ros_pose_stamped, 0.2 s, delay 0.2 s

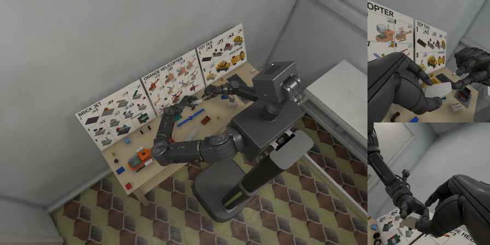R 434 -31 234, 23 84 -49, 21 45 87, 16, tips 13 20 104, 13 59 105, 5 36 63, -8 34 56, -18 33 50. L 456 18 209, -47 -81 -35, -85 52 -7, 13, tips 13 -20 104, 13 -55 105, 6 -37 53, -8 -34 48, -18 -34 44. Base. Camera -92 565 1404, 35 -30 -89, -61 -79 2
right_pose: {position: {x: 0.4336, y: -0.0308, z: 0.2338}, orientation: {x: 0.152, y: 0.851, z: 0.500, w: 0.048}}
right_gripper: {position: 0.0155}
right_thumb: {thumb_x: 0.0126, thumb_y: 0.0196, thumb_z: 0.1044}
right_index: {index_x: 0.0130, index_y: 0.0590, index_z: 0.1051}
right_middle: {middle_x: 0.0052, middle_y: 0.0364, middle_z: 0.0626}
right_ring: {ring_x: -0.0084, ring_y: 0.0338, ring_z: 0.0558}
right_little: {little_x: -0.0182, little_y: 0.0333, little_z: 0.0499}
left_pose: {position: {x: 0.4555, y: 0.0178, z: 0.2087}, orientation: {x: 0.385, y: -0.727, z: 0.303, w: 0.481}}
left_gripper: {position: 0.0132}
left_thumb: {thumb_x: 0.0126, thumb_y: -0.0201, thumb_z: 0.1042}
left_index: {index_x: 0.0125, index_y: -0.0546, index_z: 0.1053}
left_middle: {middle_x: 0.0056, middle_y: -0.0371, middle_z: 0.0531}
left_ring: {ring_x: -0.0081, ring_y: -0.0340, ring_z: 0.0479}
left_little: {little_x: -0.0179, little_y: -0.0338, little_z: 0.0436}
base: {forward: 0.0000, left: 0.0000, turn_left: 0.000}

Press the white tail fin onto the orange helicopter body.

right_pose: {position: {x: 0.4403, y: -0.0085, z: 0.2129}, orientation: {x: 0.160, y: 0.850, z: 0.499, w: 0.059}}
right_gripper: {position: 0.0152}
right_thumb: {thumb_x: 0.0127, thumb_y: 0.0193, thumb_z: 0.1051}
right_index: {index_x: 0.0130, index_y: 0.0589, index_z: 0.1053}
right_middle: {middle_x: 0.0051, middle_y: 0.0369, middle_z: 0.0625}
right_ring: {ring_x: -0.0076, ring_y: 0.0338, ring_z: 0.0554}
right_little: {little_x: -0.0181, little_y: 0.0333, little_z: 0.0495}
left_pose: {position: {x: 0.4554, y: 0.0178, z: 0.2088}, orientation: {x: 0.385, y: -0.727, z: 0.303, w: 0.481}}
left_gripper: {position: 0.0002}
left_thumb: {thumb_x: 0.0138, thumb_y: -0.0340, thumb_z: 0.1006}
left_index: {index_x: 0.0149, index_y: -0.0406, index_z: 0.1011}
left_ring: {ring_x: -0.0082, ring_y: -0.0336, ring_z: 0.0482}
left_little: {little_x: -0.0177, little_y: -0.0339, little_z: 0.0437}
base: {forward: -0.0001, left: 0.0000, turn_left: 0.000}
